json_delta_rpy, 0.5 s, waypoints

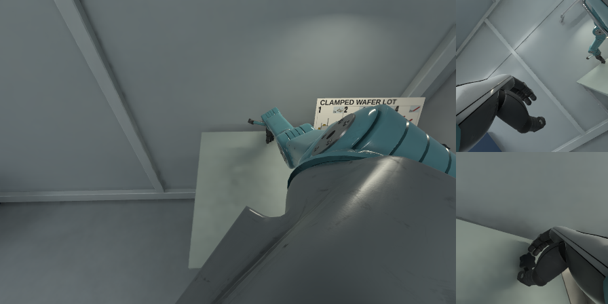R 337 -741 744, 1 0 -100, 9 -100 0, 48, tips 15 15 124, 21 78 126, 4 78 125. L 297 290 1036, 40 -51 -76, -52 56 -64, 40, tips 15 -20 124, 22 -74 125, 4 -74 125. Base. Head -54 49. Camera 96 -63 1415, 39 -53 -75, -81 -59 0

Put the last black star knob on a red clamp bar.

{"right": {"position": {"x": 0.2, "y": 0.0, "z": 0.0}, "grip": 0.31, "thumb": {"thumb_x": 0.1, "thumb_y": 8.7, "thumb_z": 0.1}, "index": {"index_x": 0.0, "index_y": -11.3, "index_z": 0.0}, "middle": {"middle_x": 0.0, "middle_y": -10.2, "middle_z": 0.0}}, "left": {"position": {"x": 0.1, "y": 0.0, "z": 0.0}, "grip": 0.42, "thumb": {"thumb_x": 0.1, "thumb_y": 0.2, "thumb_z": 0.0}, "index": {"index_x": 0.0, "index_y": -0.1, "index_z": 0.0}, "middle": {"middle_x": 0.1, "middle_y": -0.4, "middle_z": -0.7}}}
